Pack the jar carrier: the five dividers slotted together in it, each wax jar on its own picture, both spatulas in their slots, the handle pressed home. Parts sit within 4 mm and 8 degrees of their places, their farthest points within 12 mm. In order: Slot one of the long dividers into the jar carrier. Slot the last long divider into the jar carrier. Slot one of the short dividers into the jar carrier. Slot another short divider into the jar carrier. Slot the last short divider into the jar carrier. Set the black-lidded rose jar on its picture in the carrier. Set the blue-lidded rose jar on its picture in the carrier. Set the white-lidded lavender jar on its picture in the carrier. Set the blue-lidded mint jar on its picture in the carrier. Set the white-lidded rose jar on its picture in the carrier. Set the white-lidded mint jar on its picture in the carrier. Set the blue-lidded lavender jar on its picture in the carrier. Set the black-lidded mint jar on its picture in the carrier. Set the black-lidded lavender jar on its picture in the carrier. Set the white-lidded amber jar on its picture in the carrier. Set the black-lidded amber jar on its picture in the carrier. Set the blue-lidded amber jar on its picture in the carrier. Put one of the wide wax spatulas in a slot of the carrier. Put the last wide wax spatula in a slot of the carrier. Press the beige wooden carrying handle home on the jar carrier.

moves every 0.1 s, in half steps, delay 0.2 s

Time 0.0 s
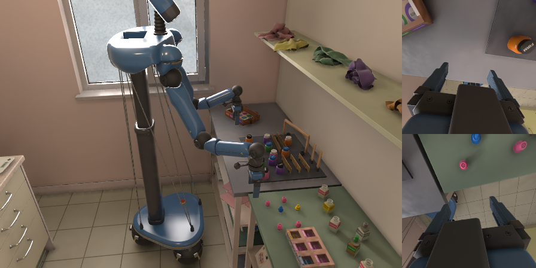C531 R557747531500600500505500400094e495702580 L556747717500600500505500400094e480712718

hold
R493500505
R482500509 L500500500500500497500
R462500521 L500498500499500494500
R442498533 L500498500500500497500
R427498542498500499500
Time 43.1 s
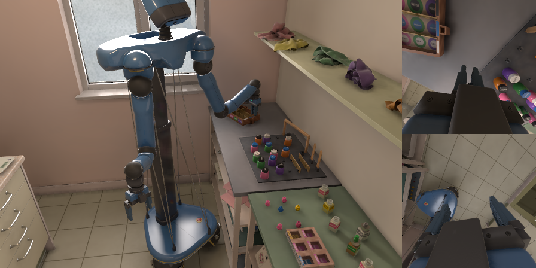C531 R422747493500600493429495429094e421716573 L591740726506600505553501415015e526710681

hold
hold
hold
hold
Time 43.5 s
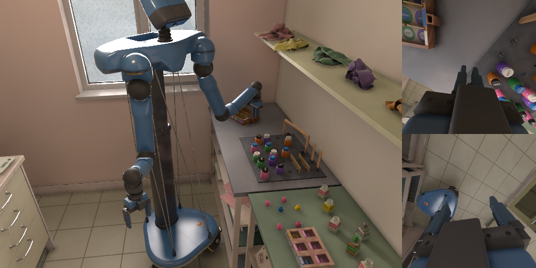C531 R422747485500600494429495429094e422716565 L591740719506600505553501416015e527710673

hold
hold
L501498498
hold
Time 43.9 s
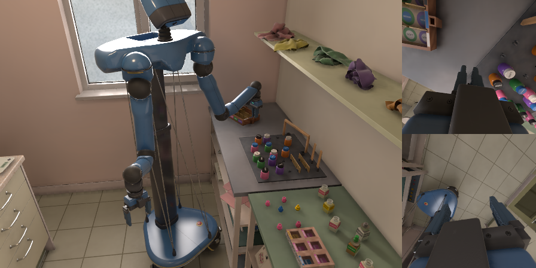C531 R422747487500600493429495429094e422716566 L591740720506600505554501416015e527710674

hold
hold
R500504500 L500504500
R500516497e500516500 L500514497e500516500
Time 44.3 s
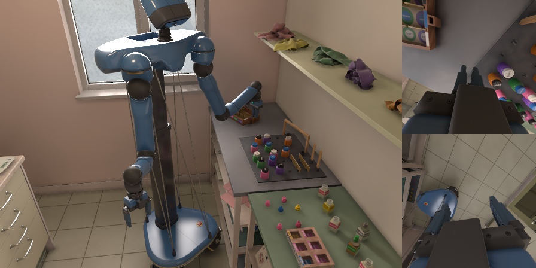C531 R422747486500600493429495429094e422716565 L591740720506600505553501416015e527710674

R500532497e500534500 L500530497e500534500
R500544500e500542500 L500544500e500542500
R502550501e499542504 L502552501e497542497
R500546503e500540503 L499546502e498542499
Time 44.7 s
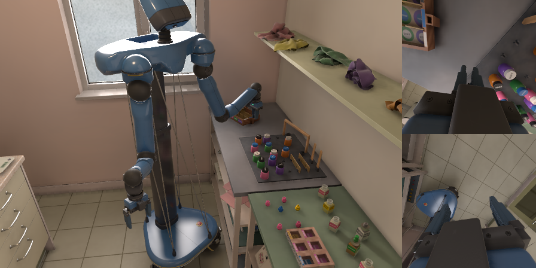C531 R422751486500600493429495429094e422720565 L591744720506600505553501416015e527713674

R499540502e500540500 L499540502e500542500
R498540499e500540500 L500540500e500540500
R500540497e500540500 L498538499e500540500
R500536500e500540497 L498536499e500540500
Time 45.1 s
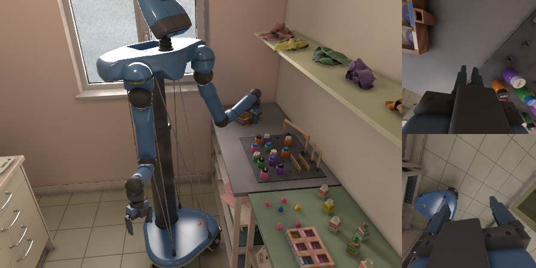C531 R422761487500600493429495429094e422729566 L591754720506600505553501416015e526723673

R500526500e501540496 L500528500e503540503
R500512500e501524496 Le503524503
hold
hold
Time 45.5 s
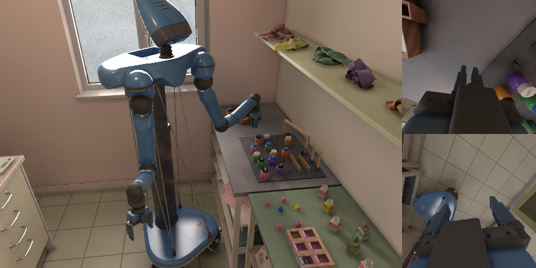C531 R422769486500600493429495429094e422738566 L591762720506600505553501416015e527731674

L500502500
hold
L500500500500500500505
L501488498504500495500
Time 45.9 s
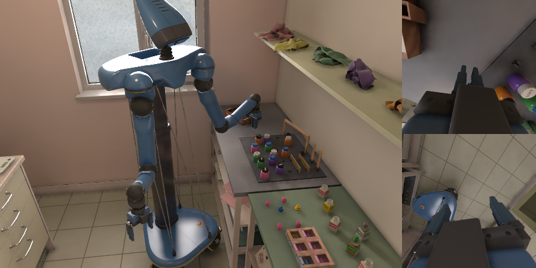C531 R422769486500600493429495429094e422739565 L591762720506600505553501416015e527732674

L506472492508500491500
L516460471507494485500
L526456449507488482500
L537464427503480484500
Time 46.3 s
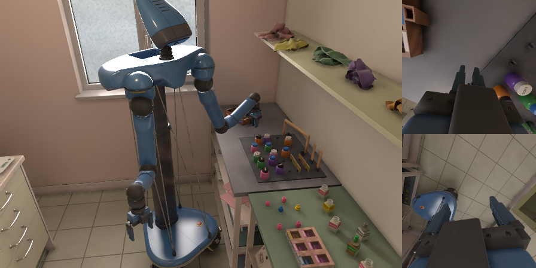C531 R422769487500600493429495429094e422739565 L592758718511599508554501416020e526733673

L543478409497472487500
L545490400492470491500
L544494399488470493500
L544498399487470494500
